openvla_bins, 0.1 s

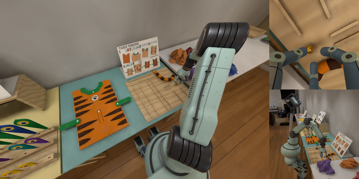R 395 -77 814, -1 57 82, -84 -46 30, 30, tips 0 -23 147, 20 11 146, -20 11 146. Base. Head -28 55. Camera 692, 0 -57 -82

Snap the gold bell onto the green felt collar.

129 128 129 128 128 128 55 128 128 128 128 128 128 128 128 128 128 128 128 128 128
